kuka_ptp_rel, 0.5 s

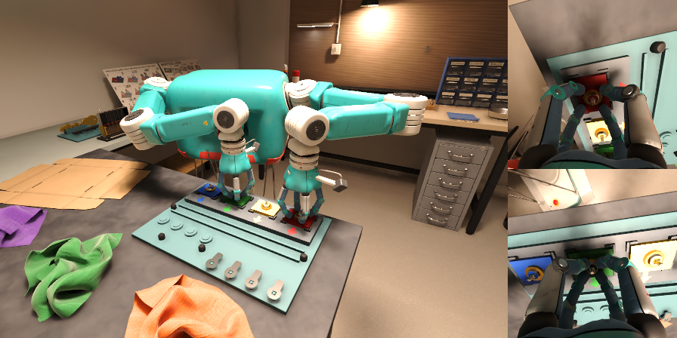R joints 91 -1 -57 71 74 -104 66, 395 127 846, 1 0 -100, 94 35 1, 14, tips 0 -13 121, 15 0 122, 0 15 122, -15 0 122. L joints 73 72 -57 112 -88 93 73, 446 299 847, 1 0 -100, 96 29 1, 34, tips 0 23 123, 23 0 123, 0 -24 124, -24 0 123. Torso joints 305. Base. Camera 954 319 1221, -86 -22 -46, -23 97 -3

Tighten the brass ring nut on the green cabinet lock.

R: PTP_REL {A1 0.71, A2 0.27, A3 0.63, A4 0.31, A5 0.36, A6 -0.46, A7 -1.77}
R: GRIP(0.0)
L: PTP_REL {A1 0.00, A2 0.04, A3 0.01, A4 0.15, A5 0.00, A6 0.00, A7 0.11}
L: GRIP(33.6)
